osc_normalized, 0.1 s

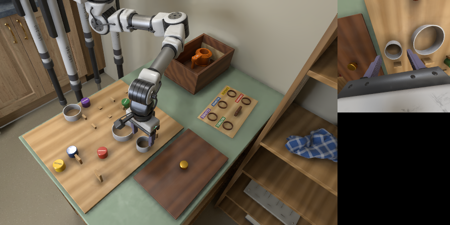R 719 -266 77, 0 0 -100, -100 1 0, 70. Base. Camera 1053 -613 770, -37 54 -76, 78 62 7

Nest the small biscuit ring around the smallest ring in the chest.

[0.001, 0.002, -0.050, 0.000, 0.000, 0.000, -0.27, 0.000, 0.000, 0.000]
